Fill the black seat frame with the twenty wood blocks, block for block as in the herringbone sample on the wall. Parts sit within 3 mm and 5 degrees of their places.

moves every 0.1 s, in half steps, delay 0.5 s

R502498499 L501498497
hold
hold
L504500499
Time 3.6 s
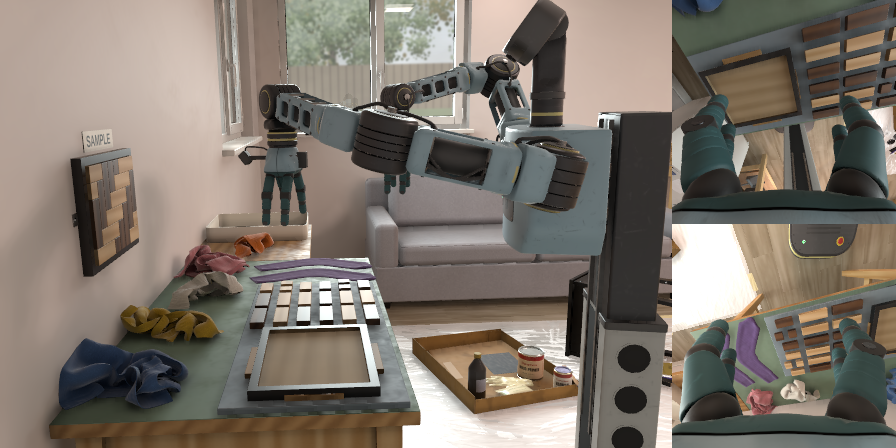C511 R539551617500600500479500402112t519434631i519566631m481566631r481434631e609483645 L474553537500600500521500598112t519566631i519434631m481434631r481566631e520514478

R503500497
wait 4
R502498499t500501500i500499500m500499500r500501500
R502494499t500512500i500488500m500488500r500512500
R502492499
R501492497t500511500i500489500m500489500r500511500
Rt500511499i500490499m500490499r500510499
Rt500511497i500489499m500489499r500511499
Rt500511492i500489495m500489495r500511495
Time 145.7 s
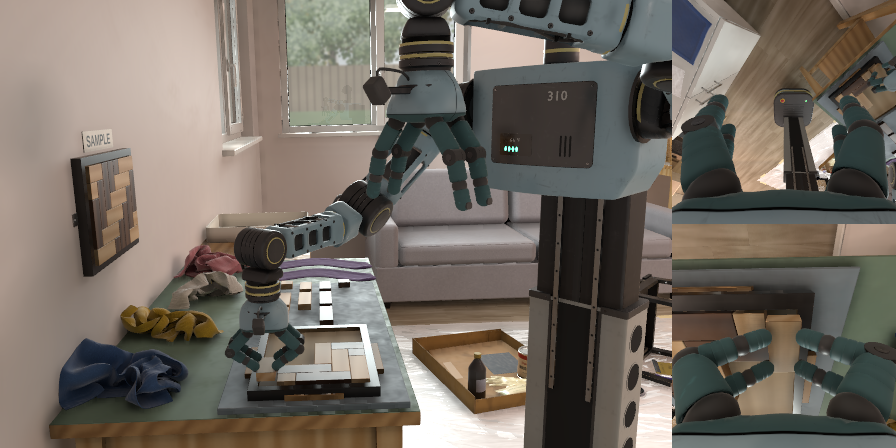C511 R468614485501600501400501498020t519482608i519518608m481518609r481482608e515553545 L525525414500600500434500575112t519566631i519434631m481434631r481566631e601487416

hold
hold
Rt500505498i500491494m500492495r500509494
Rt500502499i500496498m500497498r500504498
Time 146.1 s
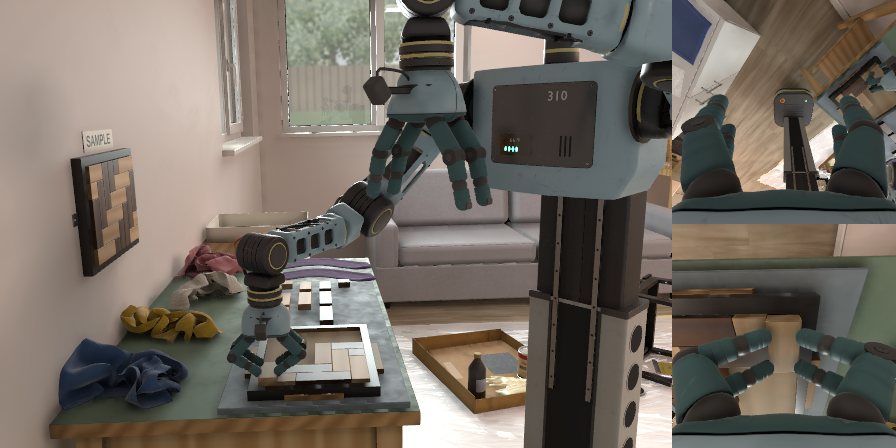C511 R468616485500600501400500498020t519482608i519518608m481518609r481482608e516553545 L526525414500600500434500575112t519566631i519434631m481434631r481566631e601487416

Rt500499500i500501500m500501500r500499500
Rt500497500i500503500m500503500r500497500
Rt500496500i500504500m500504500r500496500
hold
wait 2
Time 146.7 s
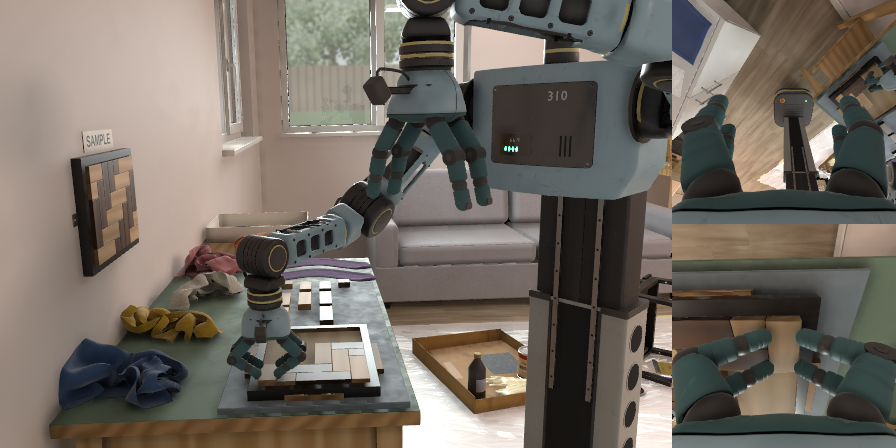C511 R468616485500600501400500498020t519482609i519518608m481518609r481482608e516553545 L526525414500600500434500575112t519566631i519434631m481434631r481566631e601487416

hold
hold
R503496501i500500501r500499501
R501492502
R498488501
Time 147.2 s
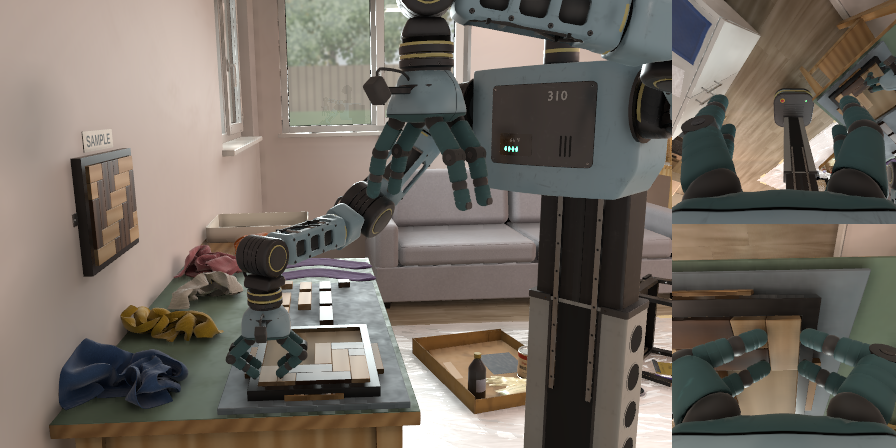C511 R468616485500600501400500498028t519478609i519522608m481522609r481478608e516553545 L526525414500600500434500575112t519566631i519434631m481434631r481566631e601487416

R487490500
R477494502
R479502501
R487510500
R496510501
R501506502
R502490506
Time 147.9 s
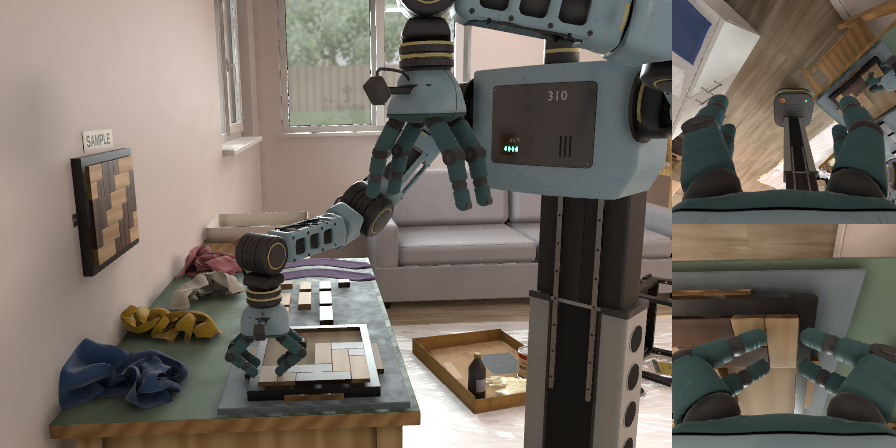C511 R468615485500600501400500498028t519478609i519522609m481522609r481477609e515552544 L526525414500600500434500575112t519566631i519434631m481434631r481566631e601487416

R500476513
R496468536
R494466564
R488474600
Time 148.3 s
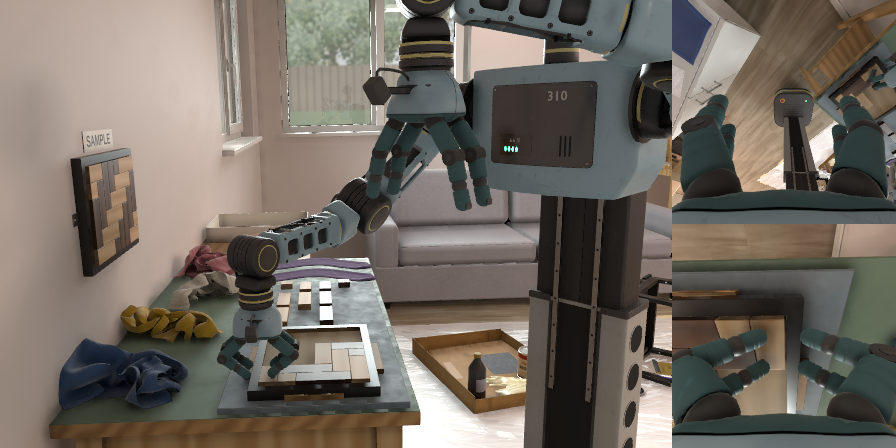C511 R465617484501600501400501498028t519478609i519522609m481522609r481477609e514551542 L525525414500600500434500575112t519566631i519434631m481434631r481566631e601487416

R485482631
R481490650500500500500e500504621
R480496659
R480498659
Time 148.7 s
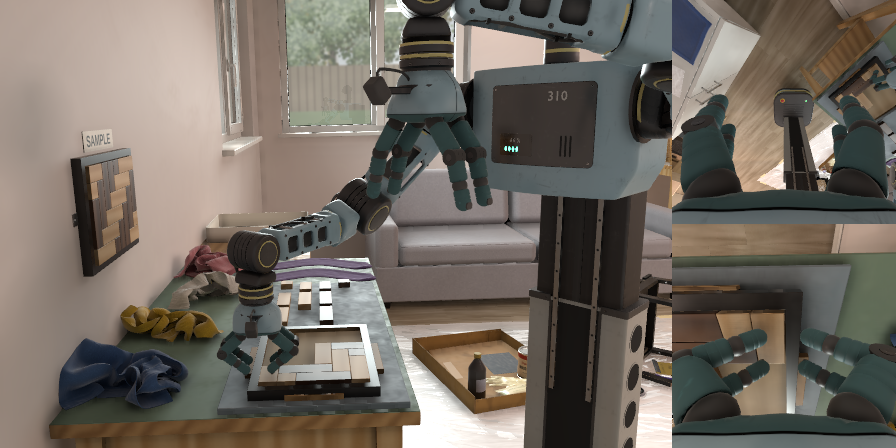C511 R464613487500600500400500498028t519478609i519522609m481522609r481477609e514552547 L525525414500600500434500575112t519566631i519434631m481434631r481566631e601487416

R480498661
R480498659
R482498658500498500500
R482500658
